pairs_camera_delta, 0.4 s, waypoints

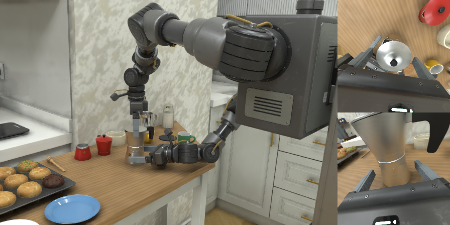R -120 166 1296, -93 6 37, 35 -23 91, 110. L -130 66 1276, -4 97 25, -12 -25 96, 110. Base. Camera 522, 4 -97 -25

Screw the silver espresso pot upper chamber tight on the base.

R: position x=+61 y=-18 z=-26 rotation rx=-1.2 ry=+0.6 rz=-2.4 | L: position x=+8 y=-69 z=-28 rotation rx=+9.2 ry=-13.3 rz=-1.2 | base forward=+0 left=+0 turn_left=+0.0
